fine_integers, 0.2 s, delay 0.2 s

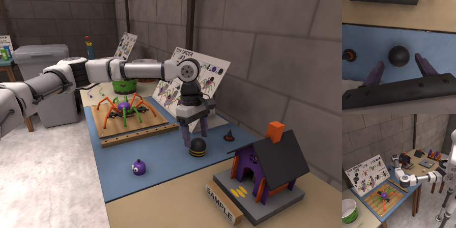R 754 -102 52, 1 -21 -98, -100 -1 0, 76. Base. Camera 315 -437 414, 62 64 -45, 72 -69 1
75426,-10197,5160,21208,-21036,2304,7576,0,0,0

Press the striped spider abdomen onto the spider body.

75438,-10868,2214,21207,-21046,2335,7576,3,18,0
